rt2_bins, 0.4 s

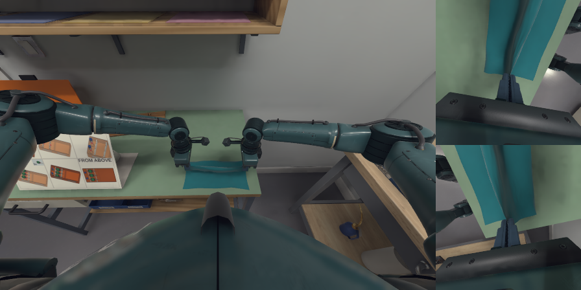R 448 -114 61, 0 0 -100, 100 0 0, 2. L 455 128 61, 1 1 -100, -100 0 -1, 2. Base. Head 0 48. Camera 108 0 577, 67 0 -74, 0 -100 0

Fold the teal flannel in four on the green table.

0 119 128 110 128 128 128 255 119 128 110 128 128 128 255 128 128 128 128 128
